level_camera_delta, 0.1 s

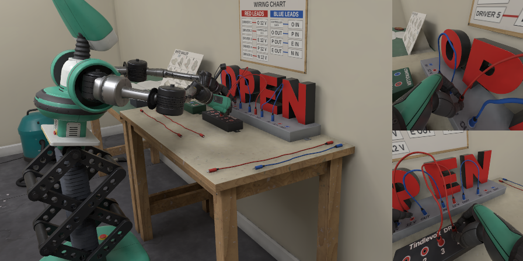R 103 504 1796, 15 73 67, 97 3 -25, 1, tips 14 36 125, 16 58 126, 7 45 64, -10 43 58, -21 41 52. L 155 499 1982, 70 71 6, 10 -1 -100, 0, tips 14 -36 124, 16 -57 126, 7 -45 64, -10 -43 57, -22 -42 51. Base. Camera 578, -2 31 95, 100 6 0

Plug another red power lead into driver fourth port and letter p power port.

R500502500500500500499t501508498i501492498m500500500r500500500l500500500 L500501500500500500499t501492498i501507498m500500501r500500500l500501500 B500500500
